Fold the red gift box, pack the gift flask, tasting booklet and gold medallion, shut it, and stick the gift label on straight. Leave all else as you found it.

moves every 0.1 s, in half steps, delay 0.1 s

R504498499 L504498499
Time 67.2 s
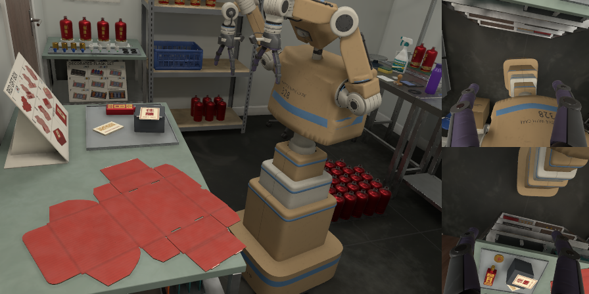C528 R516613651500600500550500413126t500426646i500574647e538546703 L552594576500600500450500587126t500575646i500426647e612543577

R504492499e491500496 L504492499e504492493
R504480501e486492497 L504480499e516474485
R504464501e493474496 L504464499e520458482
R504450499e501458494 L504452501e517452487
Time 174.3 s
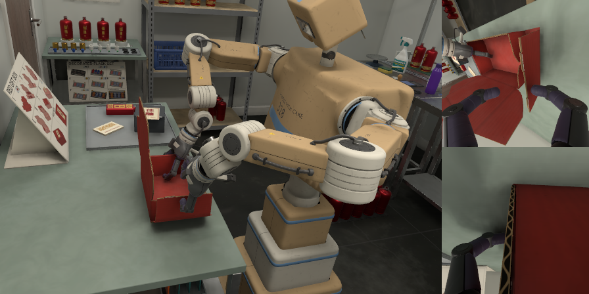C528 R469669511453587484530499405023t500480630i500519631e489576563 L492636439466576556510562422048t500533631i500468630e567574379

L511556423
L503578449
L496582481
L490548535498498500500
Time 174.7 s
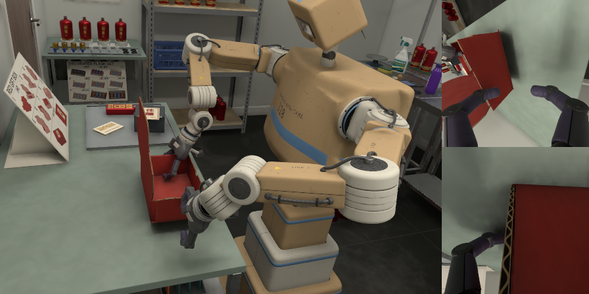C528 R469669511453587484530499405022t500480630i500519631e489576563 L492651427466575557509563423048t500532630i500468630e569581377

L484508580496498499500
L479482604490498498500e443486534
L477478605486496497500e434474547
L479490602484496497500
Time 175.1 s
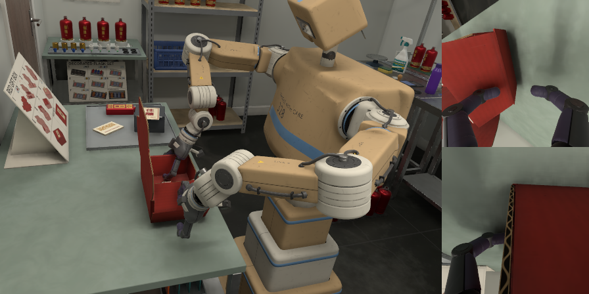C528 R469669511453587484530499405022t500480630i500519630e489576563 L488651446467579552512558419048t500532630i500468630e559579384

L484506599481496494500
L489518575474494490500i500500501
L495520550467492491500
L498516526465492490500i500499502
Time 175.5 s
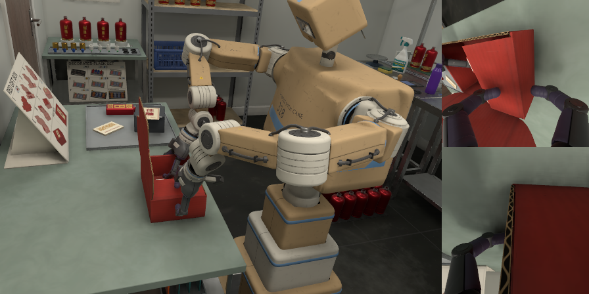C528 R469669511453587484530499405022t500480630i500519630e489576563 L486654461470588536518542411047t500532630i500469630e544576399

L497512512463492490500
L497512503463492490500i500499501
L498514502463492490500
L498516502464492488500
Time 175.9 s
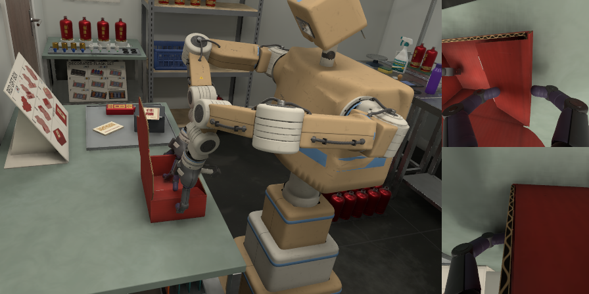C528 R469669511453587484530499405022t500480630i500519631e489576563 L485658462475596510525517405048t500532630i500468631e536571417

L500514502466492488500
L502508502479494493500
hold
hold
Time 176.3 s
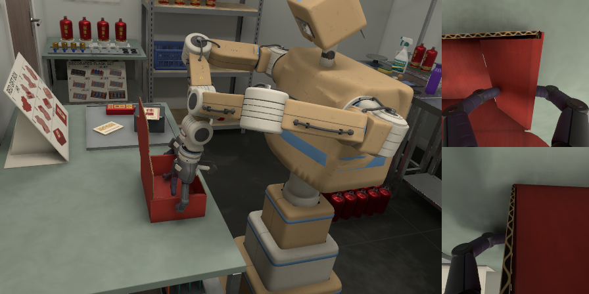C528 R469669511453587484530499405023t500480630i500520631e489576563 L485659462480598494530500405049t500533630i500467631e532571429

hold
L501504496497500505500t500496500i500507499e500498500
L501506496496502509500e500498498
L503506495495502511500t500497500i500506498
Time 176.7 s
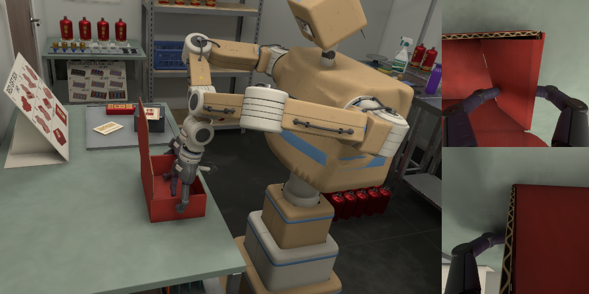C528 R469669511453587484530499405023t500480630i500520631e489576563 L485660461477597493529500404045t500531630i500469631e532570429

L503506495497500512500t500495499i500507498
L503506495498500510500
L503506495498500510500i500506499
Ri500508506 L503508495498500510500
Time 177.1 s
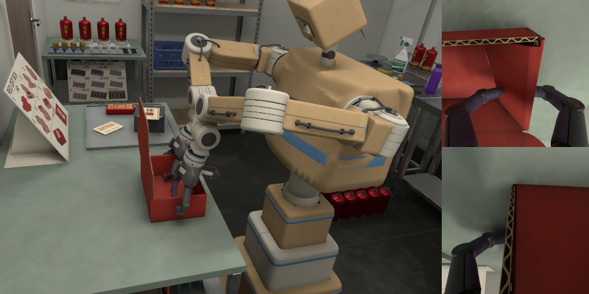C528 R469669511453587484530499405023t500480630i500520631e489576563 L485662460470595491529500404038t500527629i500473630e532571427

L503508495498500510500i500505499
L503508495496500509500t500498500
L503508495496500509500i500504500
L503508495496500509500t500498500i500504500
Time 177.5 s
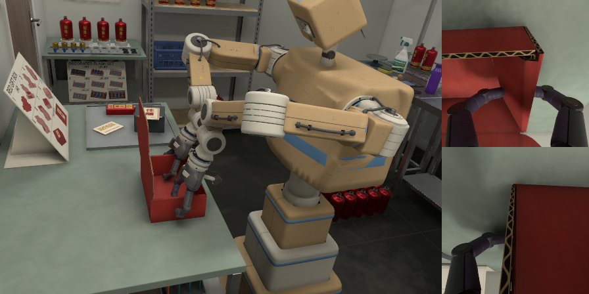C528 R469669511453587484530499405023t500480630i500520631e489576563 L485663459463592489529500404033t500525629i500476629e532572426

L503510495495500511500t500498500i500504500
L503510497495500511500i500504500
L505510497497500512500t500498500i500504500
Ri500507506 L505508497497500512500t500497499i500505499
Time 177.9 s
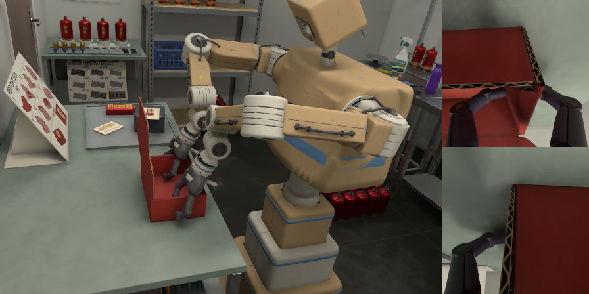C528 R469669511453587484530499405023t500480630i500520631e489576563 L485666458455588487529500404028t500523629i500478629e532574426

L502504498t500496499i500506499
Lt500496499i500507498
R502498500500500500500 L502498500500500500500t500497499i500508498
Lt500496499i500509498
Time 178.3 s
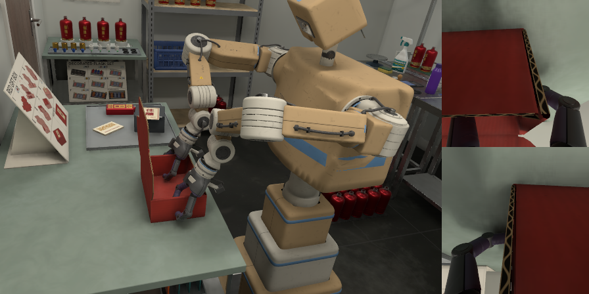C528 R469669511454587484530499405023t500480630i500520632e489576564 L485666459453587486529501404024t500520629i500480629e532575427

Li500509497
Lt500494498i500510497
Ri500505503 Lt500493497i500511495
Ri500504502 Lt500493497i500512495
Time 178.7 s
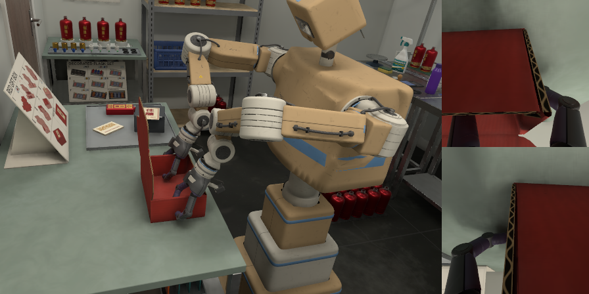C528 R469669511453587484530498405024t500480630i500521633e489576564 L485666459453587486529501404023t500520629i500480629e532574427

R502514498501500504500 L503504495498500502500t500492497i500513495
R503524497503500507500i500503502 L504508491497500505500t500492496i500514494
R504524499i500503503 Lt500492496i500515494
Ri500504503
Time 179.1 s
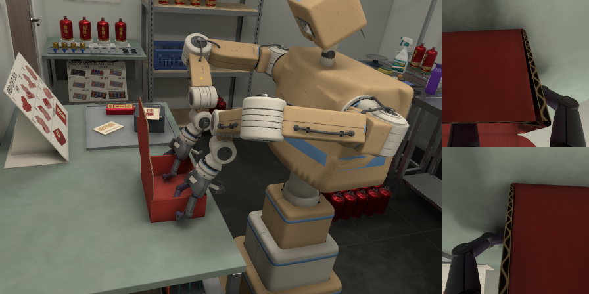C528 R469669511452586484531499405023t500480630i500520631e489577563 L485666458450585486529501404022t500519629i500480629e532575426

R504524501 Lt500491496i500517493
R504524501503502505500i500504503
Li500518492
Ri500503503 Lt500490495i500519491
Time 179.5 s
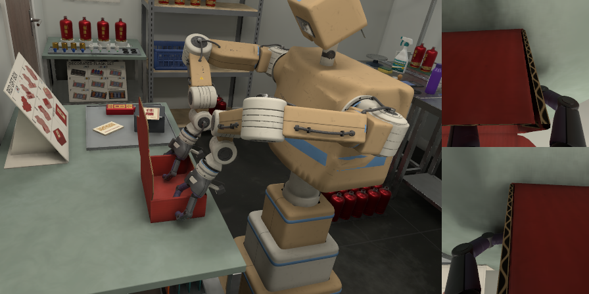C528 R469669511452586484530499405023t500480630i500520631e489577563 L485666458450586486529501404022t500519629i500480629e532575426

hold
Lt500489494i500520490
hold
Lt500488494i500522489
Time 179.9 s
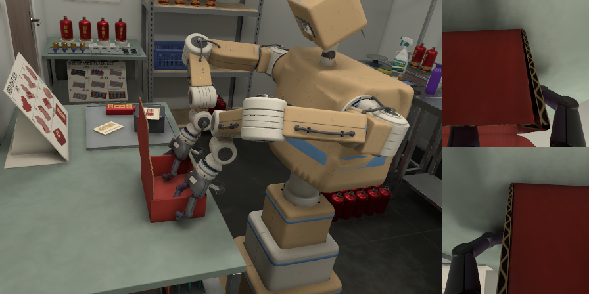C528 R469669511452586484530499405023t500480630i500520631e489577563 L485666458450586486529501404021t500518628i500480629e532575426

hold
Ri500503503
Lt500487493i500523488
Ri500502503
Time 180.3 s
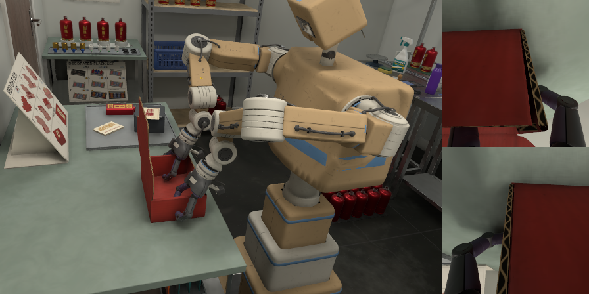C528 R469669511452586484530499405023t500480630i500520631e489577563 L485666458450586486529501404017t500517628i500483628e532575426

hold
Lt500487494i500520489
hold
Lt500488495i500515494
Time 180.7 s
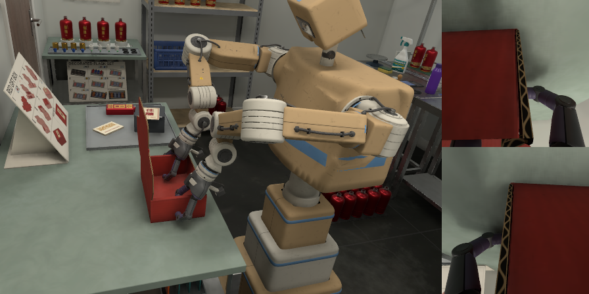C528 R469669510452586483530498405022t500480630i500519631e489577563 L486667457451586485529500404005t500513626i500491625e532575426

hold
Lt500487494i500516493
hold
hold
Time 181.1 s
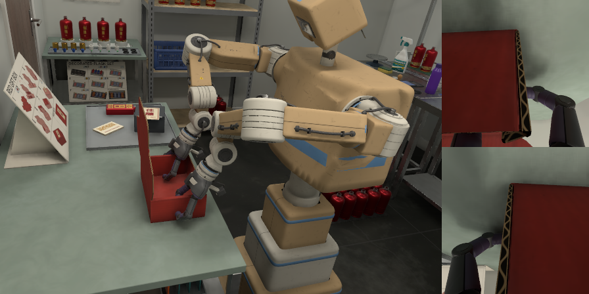C528 R469669510452586483530499405022t500480630i500519631e489577563 L486666457451586485529500404005t500513628i500491627e532575426

L502514502
L502524502t500489493i500514492
L501530504t500490494i500513493
L503532505t500491496
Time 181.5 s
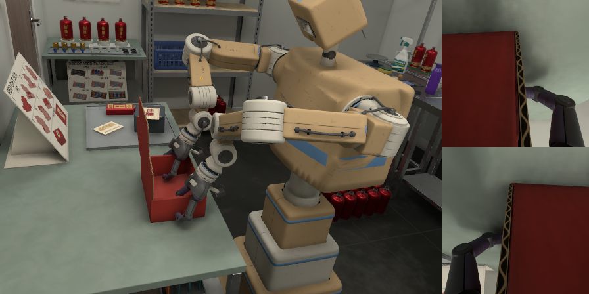C528 R469669510452586483530499405022t500480630i500519631e489577563 L486669457450585485529500404005t500512627i500491627e532577426

L503524505
Li500512494
hold
Lt500491496i500511494
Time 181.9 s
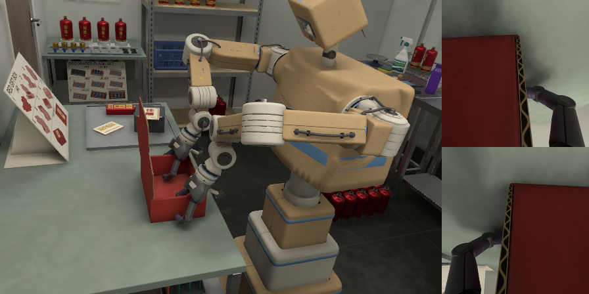C528 R469669510452586483530499405022t500480630i500519631e489577563 L486669457452586485529500404005t500513627i500491627e532577426

Lt500494498i500508496
Lt500498499i500503499
Lt500501500i500499500
Lt500503500i500497500
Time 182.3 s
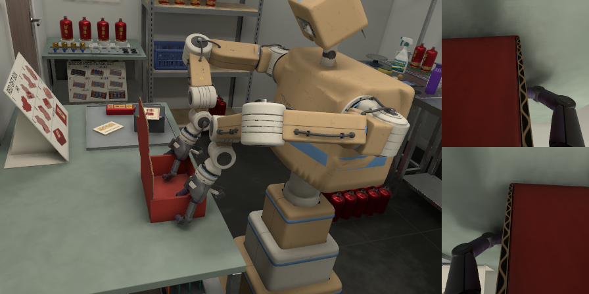C528 R469669510452586483530498405022t500480630i500519631e489577563 L486670457452587486529500404006t500514628i500491627e532578426

Lt500505500i500495500
Lt500506502i500492502
hold
Lt500501502i500495503
